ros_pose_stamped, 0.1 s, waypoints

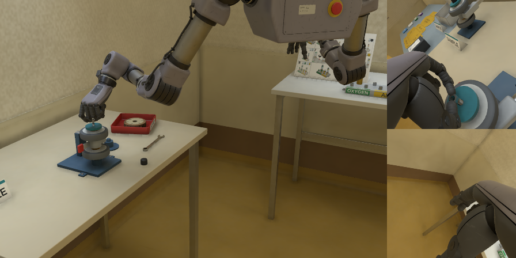R 522 -339 325, 0 0 -100, 100 0 0, 96, tips 15 -12 123, 26 105 124, 5 106 125, -16 106 122, -40 102 103. L 378 566 177, -2 1 -100, 52 -86 -1, 2, tips 15 -34 108, 22 -56 110, 5 -45 64, -12 -43 57, -28 -39 52. Base. Camera -1126 723 737, 88 -31 -37, -33 -94 0
right_pose: {position: {x: 0.5224, y: -0.3388, z: 0.3249}, orientation: {x: 0.707, y: 0.707, z: 0.000, w: 0.000}}
right_gripper: {position: 0.0960}
right_thumb: {thumb_x: 0.0150, thumb_y: -0.0120, thumb_z: 0.1231}
right_index: {index_x: 0.0259, index_y: 0.1054, index_z: 0.1244}
right_middle: {middle_x: 0.0050, middle_y: 0.1063, middle_z: 0.1253}
right_ring: {ring_x: -0.0161, ring_y: 0.1062, ring_z: 0.1217}
right_little: {little_x: -0.0397, little_y: 0.1020, little_z: 0.1032}
left_pose: {position: {x: 0.3776, y: 0.5655, z: 0.1765}, orientation: {x: -0.964, y: -0.267, z: 0.007, w: 0.005}}
left_gripper: {position: 0.0018}
left_thumb: {thumb_x: 0.0151, thumb_y: -0.0338, thumb_z: 0.1081}
left_index: {index_x: 0.0217, index_y: -0.0565, index_z: 0.1096}
left_middle: {middle_x: 0.0050, middle_y: -0.0447, middle_z: 0.0638}
left_ring: {ring_x: -0.0117, ring_y: -0.0427, ring_z: 0.0569}
left_little: {little_x: -0.0276, little_y: -0.0394, little_z: 0.0518}
base: {forward: 0.0000, left: 0.0000, turn_left: 0.000}

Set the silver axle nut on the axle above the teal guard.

right_pose: {position: {x: 0.5221, y: -0.3389, z: 0.3247}, orientation: {x: 0.707, y: 0.707, z: 0.000, w: 0.000}}
left_pose: {position: {x: 0.3791, y: 0.5665, z: 0.1749}, orientation: {x: -0.964, y: -0.267, z: 0.007, w: 0.006}}
left_gripper: {position: 0.0000}
left_thumb: {thumb_x: 0.0161, thumb_y: -0.0377, thumb_z: 0.1067}
left_index: {index_x: 0.0213, index_y: -0.0523, index_z: 0.1073}
left_middle: {middle_x: 0.0050, middle_y: -0.0442, middle_z: 0.0641}
left_ring: {ring_x: -0.0115, ring_y: -0.0419, ring_z: 0.0572}
left_little: {little_x: -0.0273, little_y: -0.0391, little_z: 0.0521}
base: {forward: 0.0003, left: 0.0000, turn_left: 0.000}
